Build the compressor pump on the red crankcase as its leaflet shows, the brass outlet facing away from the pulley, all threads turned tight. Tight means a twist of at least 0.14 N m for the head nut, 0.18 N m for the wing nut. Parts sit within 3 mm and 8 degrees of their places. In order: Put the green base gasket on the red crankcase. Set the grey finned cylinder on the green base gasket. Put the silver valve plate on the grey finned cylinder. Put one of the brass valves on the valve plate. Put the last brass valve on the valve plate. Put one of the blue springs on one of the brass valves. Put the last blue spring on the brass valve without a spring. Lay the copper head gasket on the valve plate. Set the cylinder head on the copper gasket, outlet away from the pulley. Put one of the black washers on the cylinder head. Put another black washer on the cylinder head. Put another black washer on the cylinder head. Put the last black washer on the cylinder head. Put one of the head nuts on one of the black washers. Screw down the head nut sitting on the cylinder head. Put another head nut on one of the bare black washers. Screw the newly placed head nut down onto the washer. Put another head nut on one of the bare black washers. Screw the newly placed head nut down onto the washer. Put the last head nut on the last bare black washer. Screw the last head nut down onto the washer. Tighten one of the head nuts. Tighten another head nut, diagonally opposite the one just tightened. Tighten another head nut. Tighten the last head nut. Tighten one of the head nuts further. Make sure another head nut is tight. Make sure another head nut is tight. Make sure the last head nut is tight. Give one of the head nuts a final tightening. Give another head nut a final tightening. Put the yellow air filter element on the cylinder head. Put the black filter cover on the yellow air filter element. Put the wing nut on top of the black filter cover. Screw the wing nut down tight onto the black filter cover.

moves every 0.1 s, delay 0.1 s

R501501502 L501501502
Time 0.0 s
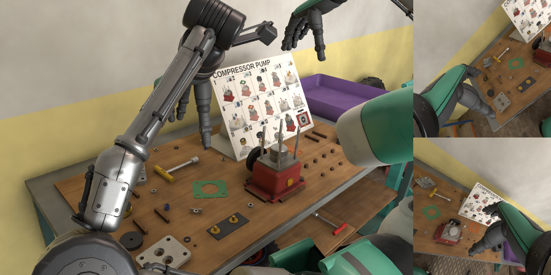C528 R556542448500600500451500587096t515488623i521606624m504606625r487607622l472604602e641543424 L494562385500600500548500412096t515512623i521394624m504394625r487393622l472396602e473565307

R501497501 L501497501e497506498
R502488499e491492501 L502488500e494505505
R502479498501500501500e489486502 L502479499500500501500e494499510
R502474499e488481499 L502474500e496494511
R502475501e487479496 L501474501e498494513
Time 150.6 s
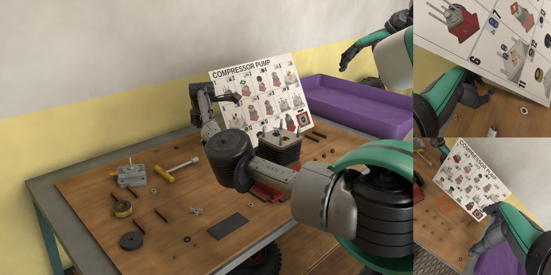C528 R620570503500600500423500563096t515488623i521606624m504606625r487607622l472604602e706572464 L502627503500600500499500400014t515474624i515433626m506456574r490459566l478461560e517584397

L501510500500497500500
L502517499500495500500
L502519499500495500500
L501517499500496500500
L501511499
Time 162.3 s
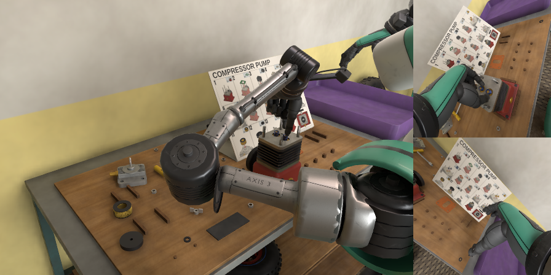C528 R620570503500600500423500563096t515488623i521606624m504606625r487607622l472604602e706572464 L554589448500600500495500400011t515472624i515435625m507457573r490460566l478460559e498571369

L502484500
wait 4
L502500500
hold
hold
hold
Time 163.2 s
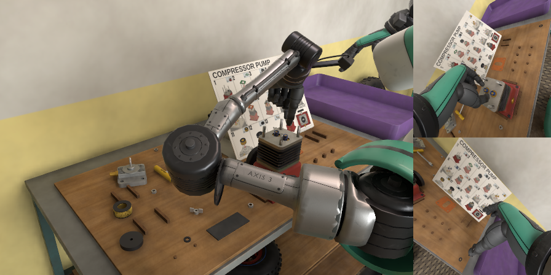C528 R620570503500600500423500563096t515488623i521606624m504606625r487607622l472604602e706572464 L554585448500600500495500400011t515472624i515435625m507457574r490460566l479461559e498569370

hold
hold
hold
L501501501
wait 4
Ri499500500m500492500r500497500
Ri497500500m500465493r500475500l501490505
Ri496500500m501444471r501445484l504460505
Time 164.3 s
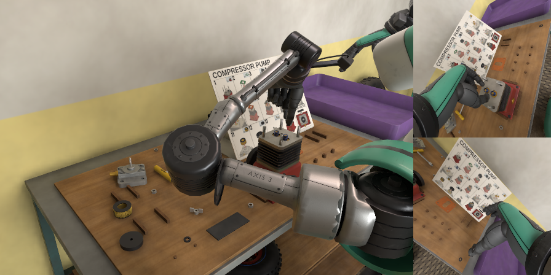C528 R620570503500600500423500563096t515488623i519606624m504592625r487598622l472602604e706572464 L554585448500600500495500400011t515472624i515435625m507457574r490460566l479461559e498569370

Ri496500500m502452456r502442458l507439483
Rm501476463r503464447l505450458
Rr501489464l503478457
Rm501498493r501499486l500497477
Rm500500495r500501497
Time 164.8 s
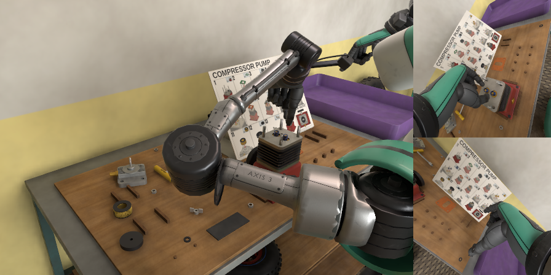C528 R620570503500600500423500563072t515488623i515606624m506543578r490540568l478538564e706572464 L554585448500600500495500400011t515472624i515435625m507457574r490460566l479461559e498569370

Rm500500496r500500498l501500498
Rr500500499l501500498
hold
Rl500500498
hold
Rl500501499
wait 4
R499504499500498500500t500508502i499491502 L497500496
R495508498500495500500t500514502i499485502 L491498490
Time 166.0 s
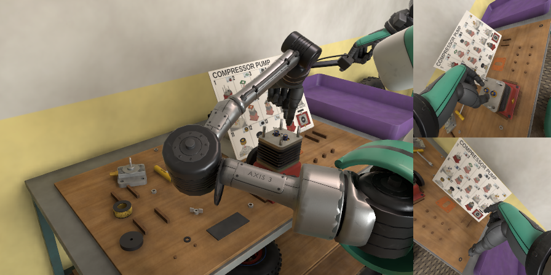C528 R620570503500600500423500563071t515488623i515605624m506544574r490540566l479539560e706572464 L554585448500600500495500400011t515472624i515435625m507457574r490460566l479461559e498569369

R487515497500490500500t500515499i500484497 L479495481
R481520496500485500500t500510496i500489493 L469493473
R476525496500482501500t500508490i500490485 L461492467e489506443
R474527495500481501500t501511484i501490486 L458491464
R474528495500480501500t501510486i501497492 L457490463
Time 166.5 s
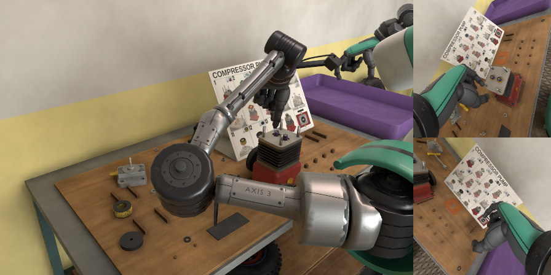C528 R611579501500600499410500544038t515509618i515581614m506543574r490540566l479539560e704572466 L539582436500600501496501400011t515472624i515435625m507457574r490460566l479461559e494571349

R474528495500479501500t500505492i501497497 L457490463
R474528496501480501500t499501500 L456490463
R473528496501480501500t500508499i501490497m500500497r500501498l500500498 L456491463
R473529495500480501500t500502499i500498499m500500499r500501500l500500499 L456490463
R474528496500480501500t501499498i500502500m500500501l501500500 L457490463
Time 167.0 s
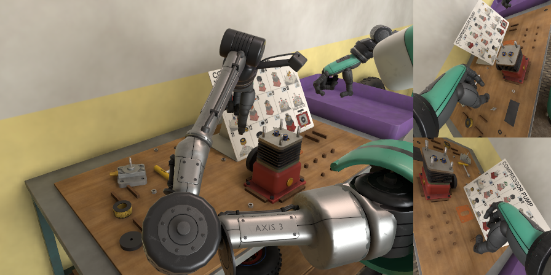C528 R596593499500600500400500510023t516520607i517572607m506544573r490540565l478539559e698571472 L516577417500600501496501400011t515472624i515435625m507457574r490460566l479461559e497573323

R474528496500480501500t500497500r500500501l500500501 L457490463
R474528496500480501500l500500501 L457491463
R473528495500480501500 L460491465
R473528495500480501500e463497519 L464492469
R473528496500480501500e461499518 L474494477
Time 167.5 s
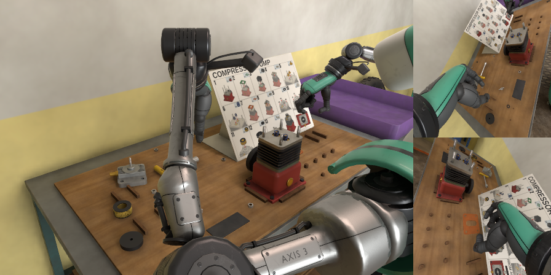C528 R582607496499600499403499474027t516518607i516576607m506544574r490541566l478539560e685571480 L494571399500600501496501400011t515472624i515435625m507457574r490460566l479461559e504572307

R474527497501480501500 L484496486499500499500
R474529496500480500500 L494498494
R474528496500480500500
R476530496500482501500 L502500500500500501500
R480530496501485501500
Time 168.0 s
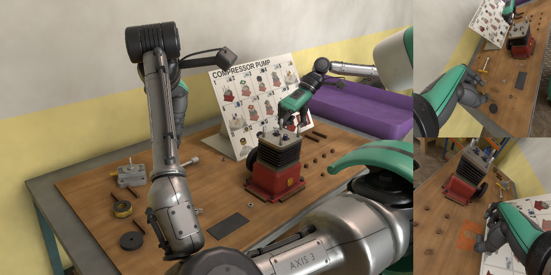C528 R568621494499600498418499442027t516518607i516576607m506544574r490541566l478539560e666575486 L488570393501600500496500400011t515472624i515435625m507457574r490460566l479461559e504572306

R489526498501491501500 L502500500
R497519499
R501510500
R502504499500500500500
hold
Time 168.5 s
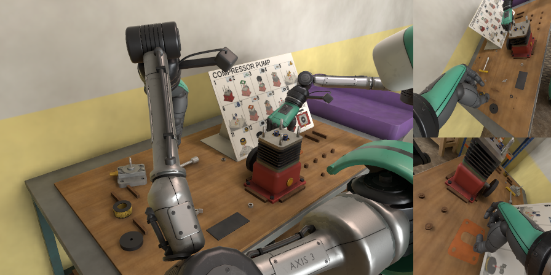C528 R563630493499600499425498433027t516518607i516576607m506544574r490541566l478539560e661578487 L488570393500600500496500400011t515472624i515435625m507457574r490460566l479461559e504572306

hold
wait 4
R502500499
R503500498
hold
hold
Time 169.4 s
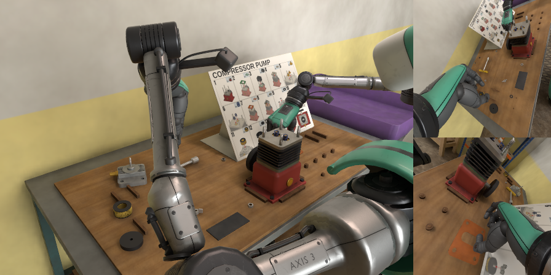C528 R563630493499600499425498433027t516518607i516576607m506544574r490541566l478539560e662578487 L488570393500600500496500400011t515472624i515435625m507457574r490460566l479461559e504572306

hold
R501507500
R501513500e491501501
R502521500500499500500e491503501
R502523500
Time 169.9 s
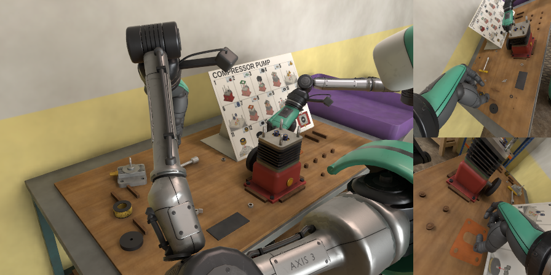C528 R563634493499600499426498433027t516518607i516576607m506544574r490541566l478539560e661579487 L488570393500600500496500400011t515472624i515435625m507457574r490460566l479461559e504572306

R502520499
R501513500
hold
hold
hold
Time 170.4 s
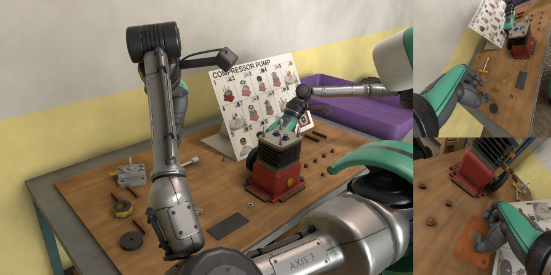C528 R563640493499600499426498433027t516518607i516576607m506544574r490541566l478539560e661581487 L488570393500600500496500400011t515472624i515435625m507457574r490460566l479461559e504572306

R502501500
R502502500
hold
R501503500
hold
Rt500499500
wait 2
R502503499t500505500i500495500
hold
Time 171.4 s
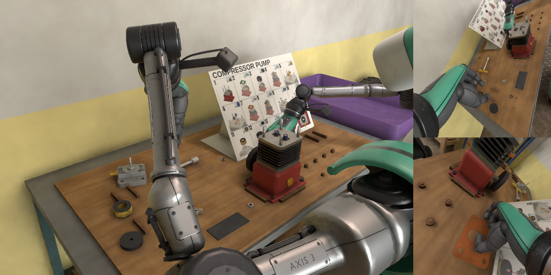C528 R563641493499600499426499433027t516518606i516575607m506544574r490541566l478539560e661581487 L488570393500600500496500400011t515472624i515435625m507457574r490460566l479461559e504572306

Rt501505500i501495500
R501502500i500495500
Rt501503500
Ri500501500
Rt501504500
